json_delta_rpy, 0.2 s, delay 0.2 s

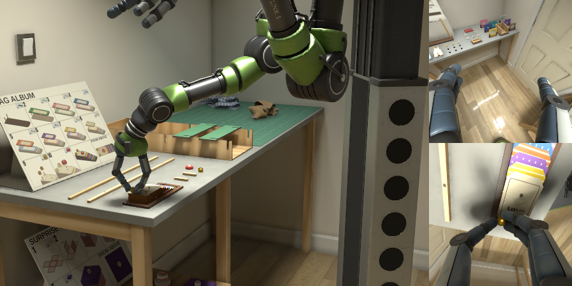R 521 -122 50, 0 0 -100, -98 19 0, 8, tips 0 -13 145, 12 11 146, -12 12 147. L 489 419 523, 76 31 -57, 38 -92 1, 126, tips 0 75 145, 12 -74 147, -12 -74 147. Base. Camera 447 1435 547, -9 -97 -24, -100 10 0

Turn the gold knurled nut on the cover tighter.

{"right": {"position": {"x": 0.3, "y": -0.5, "z": -0.1}, "rotation": {"roll": -0.1, "pitch": 0.1, "yaw": -19.8}, "grip": 0.00}}
